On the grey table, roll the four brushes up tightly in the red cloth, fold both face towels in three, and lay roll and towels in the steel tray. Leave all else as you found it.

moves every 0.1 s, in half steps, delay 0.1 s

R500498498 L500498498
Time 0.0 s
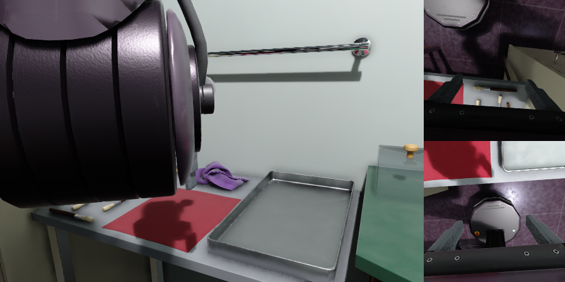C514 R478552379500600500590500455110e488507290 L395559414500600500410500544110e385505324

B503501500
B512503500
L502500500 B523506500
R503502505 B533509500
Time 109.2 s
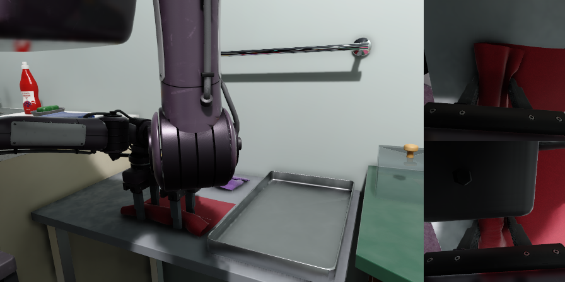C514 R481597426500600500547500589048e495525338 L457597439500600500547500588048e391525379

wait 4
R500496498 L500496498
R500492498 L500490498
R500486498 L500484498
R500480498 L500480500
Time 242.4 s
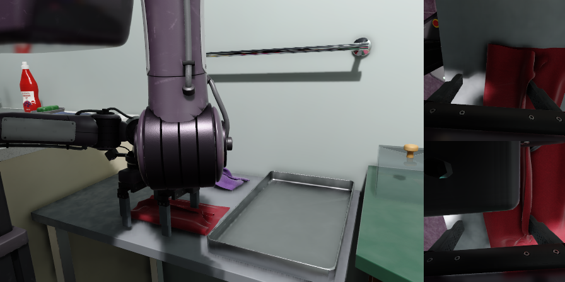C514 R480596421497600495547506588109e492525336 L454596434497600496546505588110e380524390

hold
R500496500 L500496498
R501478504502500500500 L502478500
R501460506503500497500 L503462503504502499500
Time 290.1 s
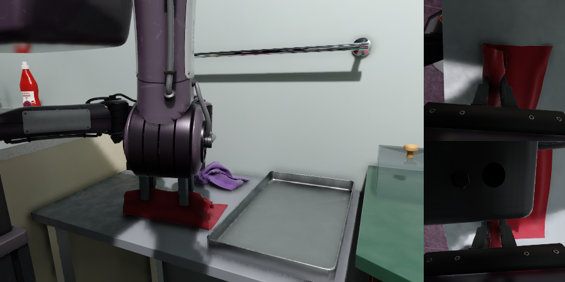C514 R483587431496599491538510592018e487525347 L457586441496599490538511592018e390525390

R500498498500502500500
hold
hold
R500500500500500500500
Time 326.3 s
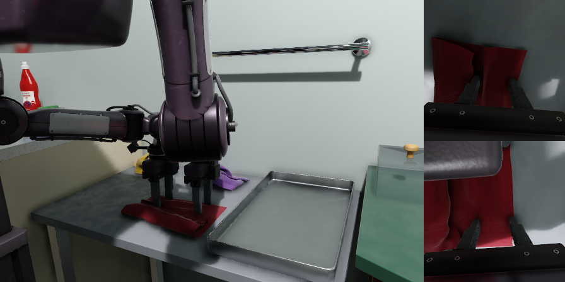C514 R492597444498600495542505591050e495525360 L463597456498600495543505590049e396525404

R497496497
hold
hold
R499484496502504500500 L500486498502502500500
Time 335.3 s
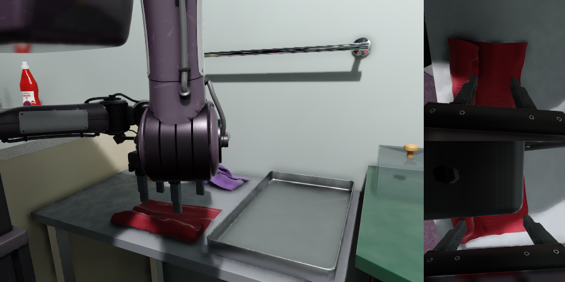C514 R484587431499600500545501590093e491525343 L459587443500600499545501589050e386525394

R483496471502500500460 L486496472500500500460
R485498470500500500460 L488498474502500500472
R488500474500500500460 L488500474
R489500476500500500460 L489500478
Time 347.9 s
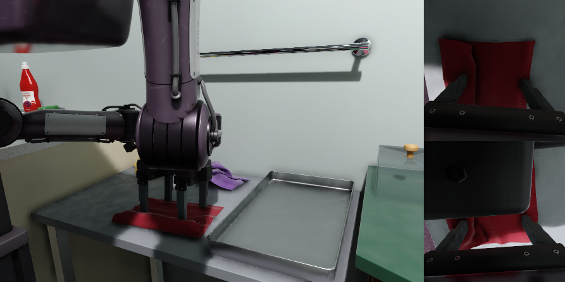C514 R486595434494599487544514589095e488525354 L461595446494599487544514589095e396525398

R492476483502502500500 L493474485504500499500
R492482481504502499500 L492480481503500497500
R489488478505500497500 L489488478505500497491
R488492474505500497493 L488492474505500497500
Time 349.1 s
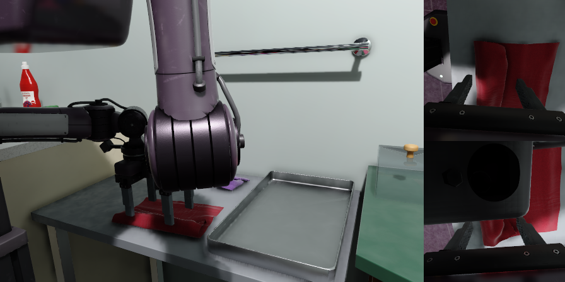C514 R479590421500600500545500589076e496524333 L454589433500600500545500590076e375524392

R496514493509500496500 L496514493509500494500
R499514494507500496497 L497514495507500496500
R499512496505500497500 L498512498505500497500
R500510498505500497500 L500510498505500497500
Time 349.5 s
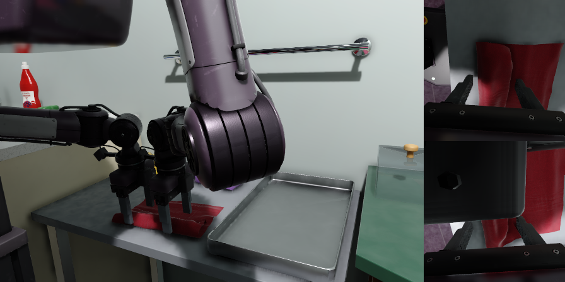C514 R478593419504600508545491589076e507522332 L453593431504600509544491589073e367522399

R498510498507500496500 L499510496505500497500
R500510498507500496500 L498508498505500497500
L500504500503500497500
L500502498502500500500
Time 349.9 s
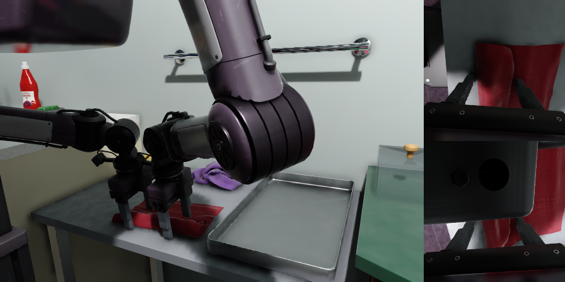C514 R478596419507599513544485588073e514521334 L453595431506599513544486589073e364520404

L500500498
hold
hold
hold
R500500498500500500490 L502500500500500500490
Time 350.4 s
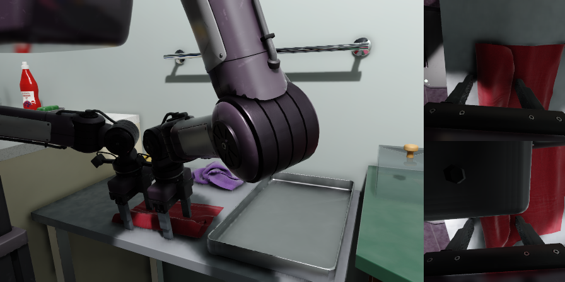C514 R478596419507599513544485588073e514521334 L453596431506599513544485589073e364520405

R500502500500500500481 L502500500500500498481
hold
R500498502500500500477 L500500500500500500476
R501498504498500502500 L503498503498500502500
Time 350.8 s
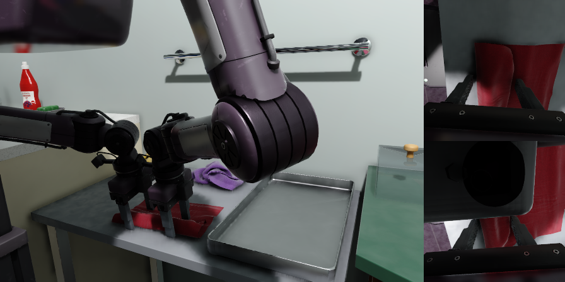C514 R478596419507599513544485588051e514521334 L453596431507599513544485589071e364520404

R503498503495500503497 L503498505495500503483
R503498503487498507500 L501498504487500507500
R503498503481500508500 L500500502482500510497
R500500502478500511500 L500500502478500511500
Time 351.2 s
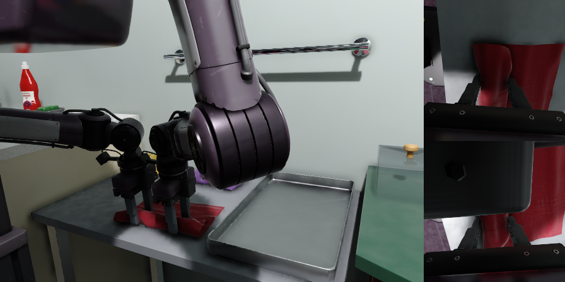C514 R479596420503600506544493589046e507522334 L454595433503600506544493589045e369522400

R503500503476500511500 L501502504476500511500
R503500503476500511497 L501502504476500511500
R503500503476500511508 L503500503476500513500
R500500502479500509500 L502498502480500511500
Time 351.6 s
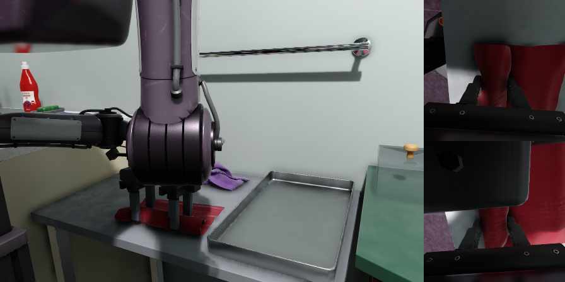C514 R479596421495599491544510589045e489525340 L454596434496599491544510589045e384525390

R500500500485500505500 L500498500485500507500
R500500500493500504500 L500498500
hold
R500498498
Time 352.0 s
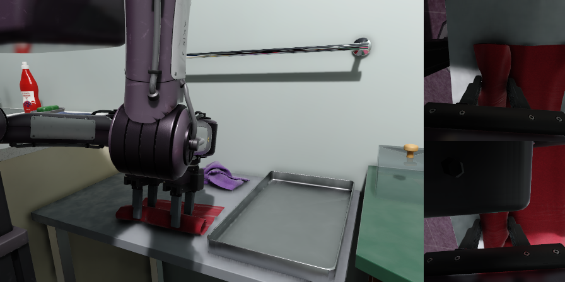C514 R480596422489597479543523587045e482525347 L455596434490597479543523587044e394525389

hold
hold
hold
R503498503505500495511 L500498502506500499511
R503498505512500491523 L501498504511502495524
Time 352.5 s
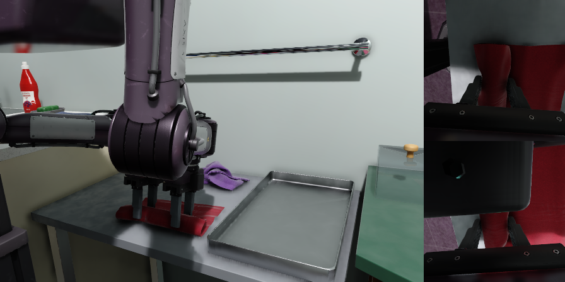C514 R480596422489597480543523587045e482525347 L455596434490597480543523587044e393525389

R501498504516500490500 L500498502515502493500
R500500502519500492527 L500498502519500492528
R500500500524500489500 L500500502524500489500
R500500498528500486517 L500500500528500486500
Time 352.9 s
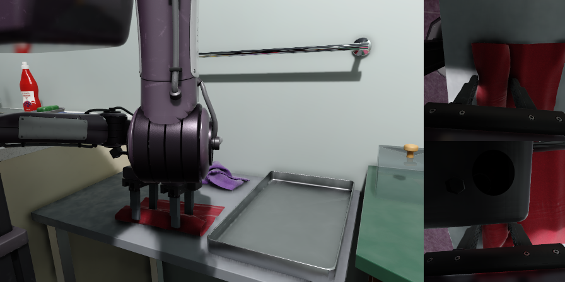C514 R480595423496599490544510589056e490525342 L455595435495599491545511589064e386525391

R500500498528498488500 L499500496526500486500
R498500498525498491500 L499502496522500487500
R499502496513500495500 L500502498514500491500
hold
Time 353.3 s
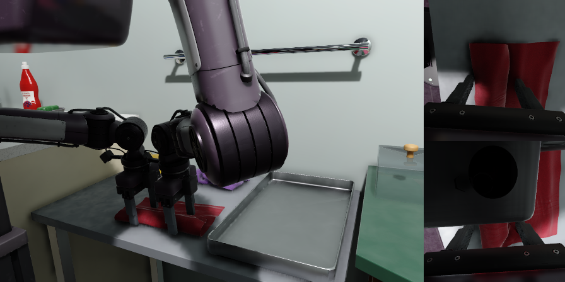C514 R480596423506599510544488589073e510522336 L455596435504599510545489589072e369522402

hold
R498498498
hold
hold
R500498498503500497491 L495500495502500500491
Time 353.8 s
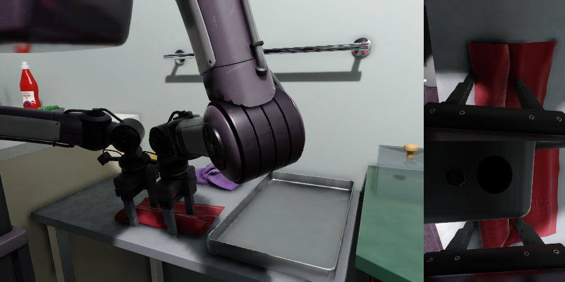C514 R480596422506599512544487589073e512522336 L455596435506599512544486589072e368522404

R500498498507500496480 L492500492506500499480
L494498493505500497500
R500500500504500499478 L500498498503500497475
R501498504500500500500 L502498502498498500500
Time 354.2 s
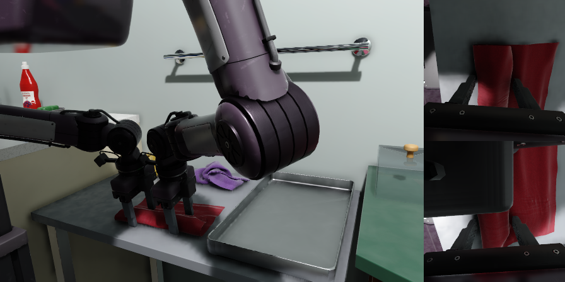C514 R480596422508599515544483588055e515521336 L454596434507599515544484588058e365520407

R503498503494500501497 L503498503495500503497
R501498504485500507500 L503498503487500507500
R501498506478500511500 L503500503478500511497
R503500505474500512500 L503500503474500514500
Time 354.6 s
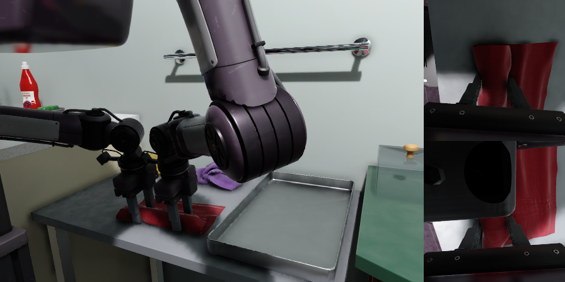C514 R481596423506599510544488589045e509522336 L455595435505599510544489589045e369522402

R503500505472502512500 L501500504472500514500
R503500505472502514500 L501500504472500514500
R503500505476500513497 L503500505474500514500
R503498503480500511500 L503498503478500511500
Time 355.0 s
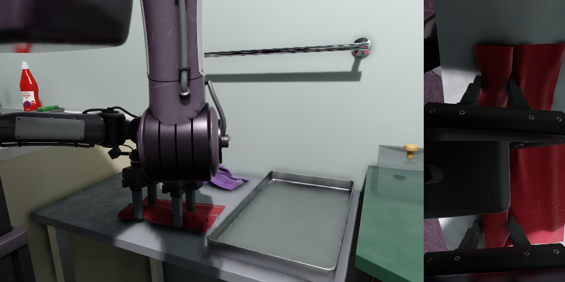C514 R481596425497600492545508589045e489525344 L455596436496600492544509589043e387525392

R501498504483500506510 L503498503483500508509
R501498504496500501507 L501498504497500503500
R503496505509500496522 L501498504509500496523
R502498502516500490500 L500498502519500492500
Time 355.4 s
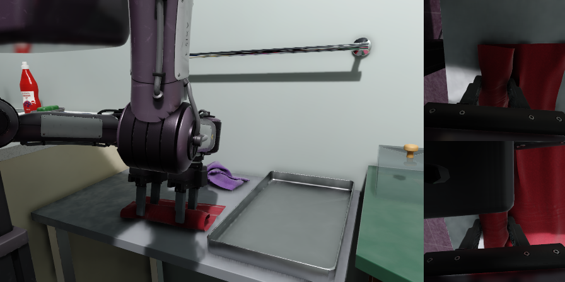C514 R482595426490597479543523587044e483525352 L456595437489597478543524587050e397525392

R500498502522500487517 L500500502522500489509
R500500498528500486500 L500500500526500486500
R497500497532500485521 L500500498530500485500
R497502495530500487500 L499500494530500485500
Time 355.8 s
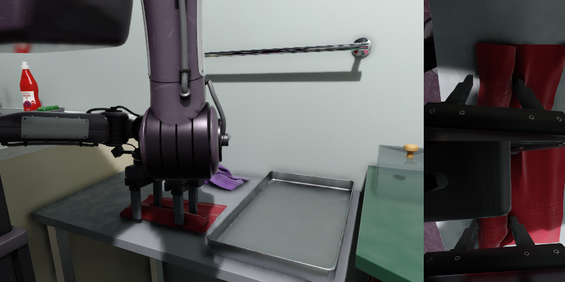C514 R482595427499600495544505589061e494525343 L456595438497600494544506590073e385525394

R497502497525500491500 L499502494526500486500
R497500497515500495500 L497502497514500491500
R500500498
hold
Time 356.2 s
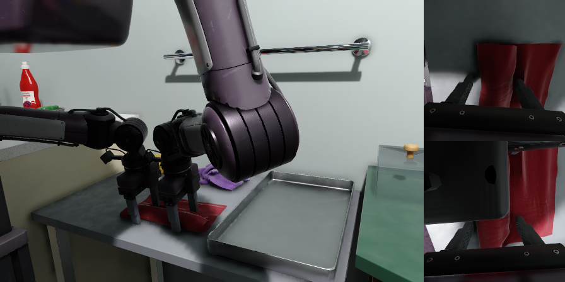C514 R482596426506599512544486589074e512522338 L456596437505599512544487589073e369522405

hold
hold
R500500498
Re504486507 L500500498e504488507
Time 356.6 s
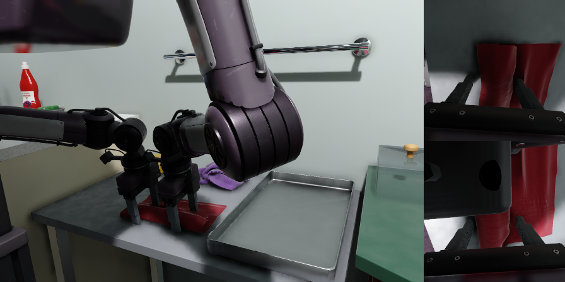C514 R482596426507599513544485589074e512522338 L456596437506599512544486589073e369522405

Re506474511 Le505476511
Re507468513 Le507468513
R500502498e505466513 Le506466511
Re505464515 Le509464512
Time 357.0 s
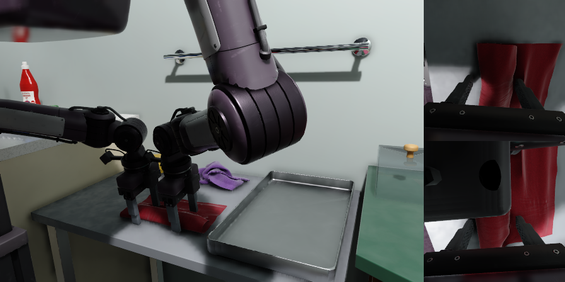C514 R482596426506599513544486589074e513518340 L456596437506599512544486589073e369518406

Re503464516 Le510466510
Re501468512 Le510468508
R500498498e498474511 Le510474506
Re500480508 L500498500e507480505
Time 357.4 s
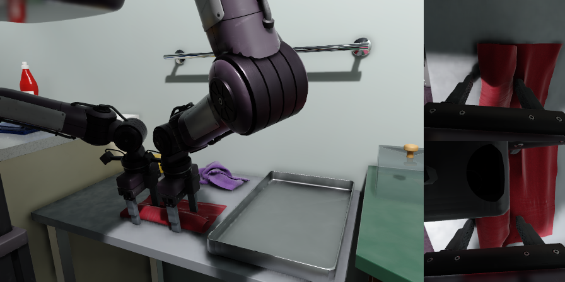C514 R482596426507599513544486589074e514510343 L456596437506599512544486589073e371510409

R500496498 Le505490503
hold
hold
hold
hold
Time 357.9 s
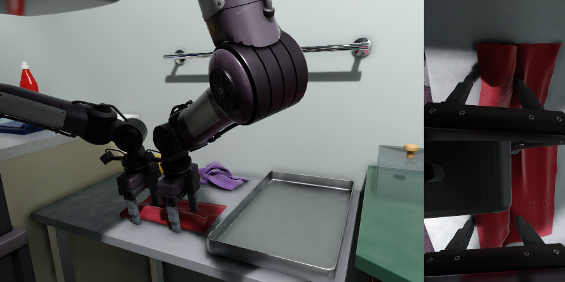C514 R482596426507599513544485589074e514507344 L456596437506599512544486589073e372507409

R500502500493500504500 L501500504493502504500
R500506502483500508500 L504502509486502509500
R500506502479500509500 L504504507482500510500
R500504500481500508500 L500504502484500510500
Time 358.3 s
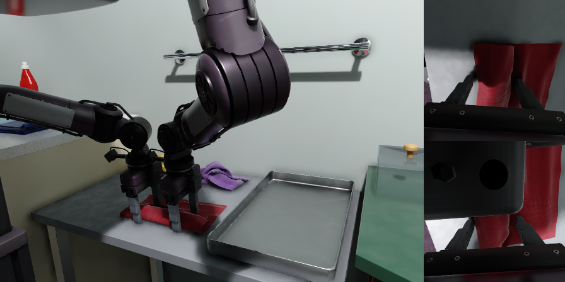C514 R482597426503600505544494589074e510508345 L457596439502600505545494589073e376509408

R498502498489500506500 L500502498489500506500
hold
hold
hold
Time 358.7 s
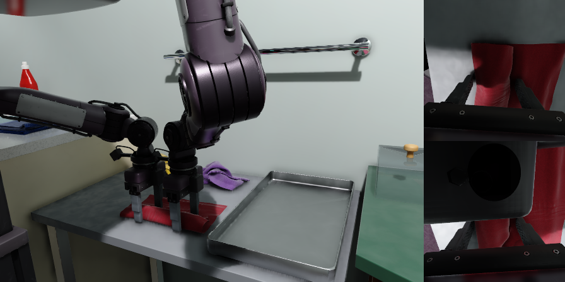C514 R482597426499600498544502590074e504510348 L457597439498600498545502589073e382510405

hold
R500500500 L500502500500500498500
R502502500498500500495 L500504500498500498495
R502502498494500501500 L500502498494500501500
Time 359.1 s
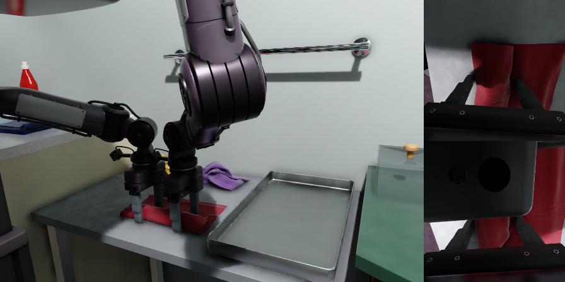C514 R482597426499600498544502590074e504510348 L457597439499600498545502589073e382510405

R500500498491500504491 L497502497491500504492
R499500496489500505500 L497502497489500506500
R499500496489500506488 L497500495489500506488
R499498494487500507500 L497500495487500507500
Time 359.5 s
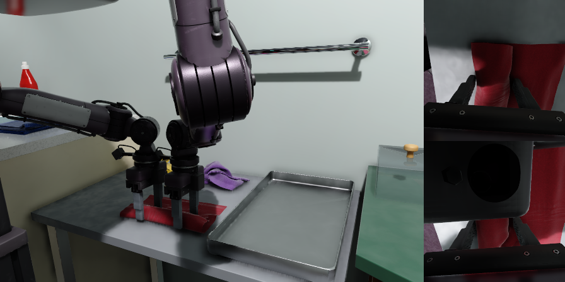C514 R482597427497600493544508589065e501510351 L457597439497600493545507589065e386510404

R498500492485500507496 L497500495485500507496
R498500492483500508500 L494502493484500510500
R498500492483500508497 L494502493482500510497
R498502492481500508500 L494502493482500510500
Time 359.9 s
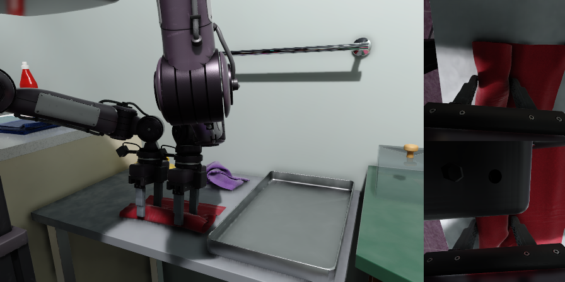C514 R482596426491598482544520588054e495510355 L457596439492598483544519588054e393510403

R496500493479500509497 L494502493480500511497
R496500491479500509500 L494502491478500511500
R498500492479500509500 L494500491480500511500
R498502492485500507500 L494504491485500507500
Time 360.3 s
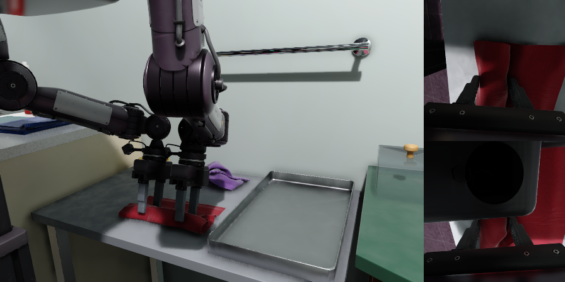C514 R482595426486595472542531585051e491509362 L457595439486595472543531585051e402510404

hold
L494506491
hold
hold
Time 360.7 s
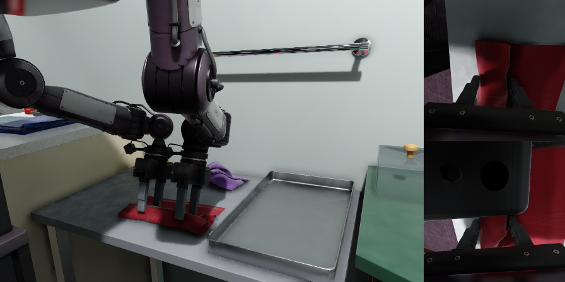C514 R482594426483593467541537583051e490508366 L457594438484593467542537583051e405509405

hold
R498500490498500500505 L494502493498500502505
R498494490 L494494491
R499480494502500498500 L496480493502500500500
R500468498505500497500 L500468498505500497500
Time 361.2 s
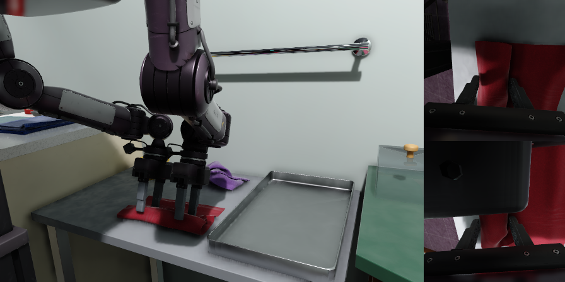C514 R482594425484593467541537583056e489509365 L456594438483593467542537583052e404509404

R498466498507500496500 L500466500505500497500
R500472500507500496476 L500470502508500498476
R506482507509500494500 L502482510509500496500
R512490518511500494500 L502492520513500495500
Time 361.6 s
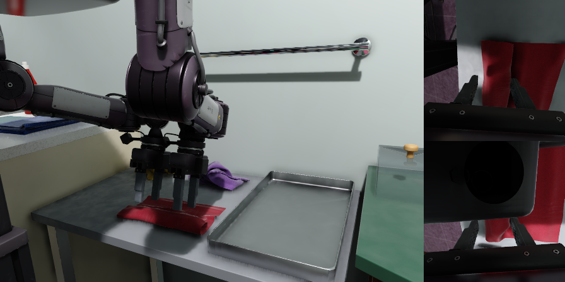C514 R482588425486595471542532585056e486509360 L456587438485595471542532585056e403510399

R516496527513500493500 L505496534513500493500
R522496534515500493500 L505498544513500493500
R525496538515500493500 L508498545513500493500
R524500536513500495500 L507500541515500493500
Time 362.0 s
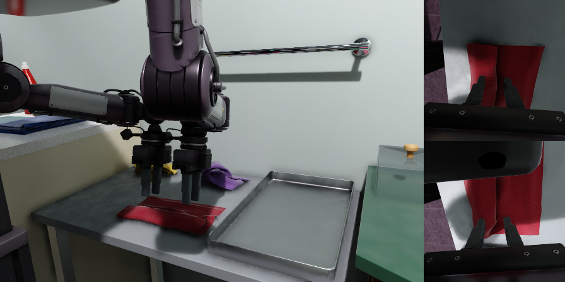C514 R486586432492598482544520588032e490510359 L458586446490598482544521588032e399510402

R521504530513500495500 L506504536513500493500
R520506524513500495500 L505506532511500494500
R519512522511500494497 L504512526511500494497
R519520522511500494497 L505520523511500495500
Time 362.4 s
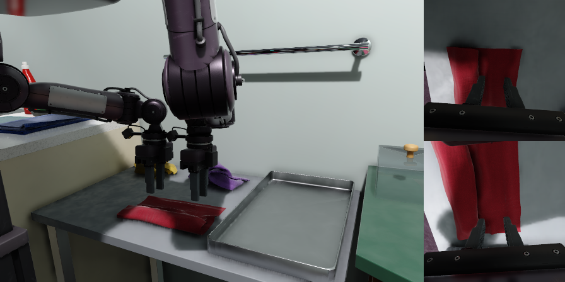C514 R490587438495599490544511589032e497509361 L459587454495599489544512589032e396510407

R517526521511500495497 L507526523511500495500
R516526517511500495500 L505526521511500494500
R510516510 L503514512
L500504500
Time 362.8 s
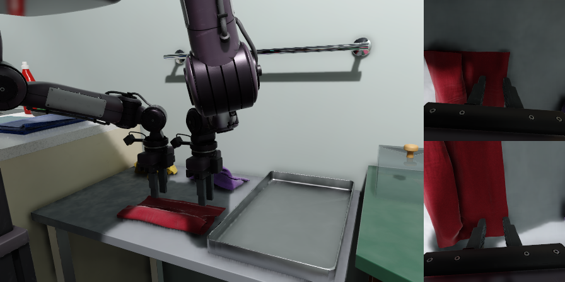C514 R494593444500600498544502590029e504508362 L461593459499600498545502589029e392509414

L500498498502500500500
hold
hold
hold
R500504502502500500500 L500506500
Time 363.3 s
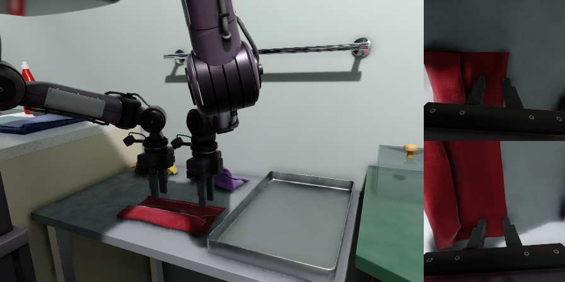C514 R494593444500600499544501590029e505508363 L461593459499600499545501589029e391509414

R503510503 L500512502
R503512503502500500500 L500514502502500498500
R501512504 L500512500
R500512500 L500512498
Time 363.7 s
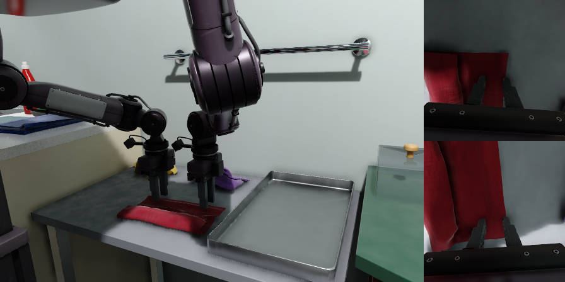C514 R495595445500600500544500590029e506508364 L461595460500600500545501589029e392509415

R498510498502500500500 L500510498
R500506498
hold
hold
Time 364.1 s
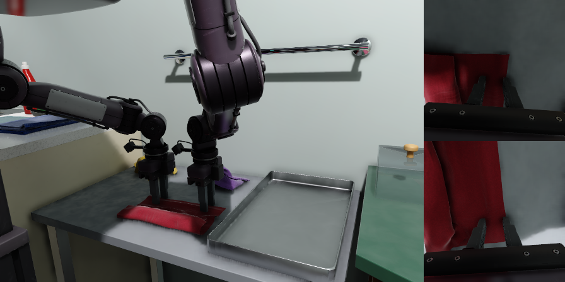C514 R495597445500600500544500590029e506507364 L461597460500600500545500589029e392508416

L500500498
hold
R500500498 L500500498
L500502498
L500504498
R500500498500500500497 L500504498500500500497
hold
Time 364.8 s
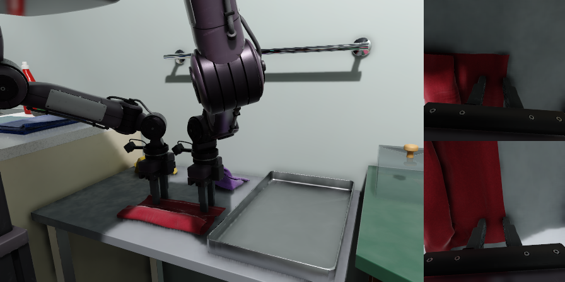C514 R495598445500600500545499590029e506507364 L461598460500600500545500589029e392508416

hold
R500500500500500500497 L500504498500500500497
hold
R500502498500500500497 L497504497498500500497
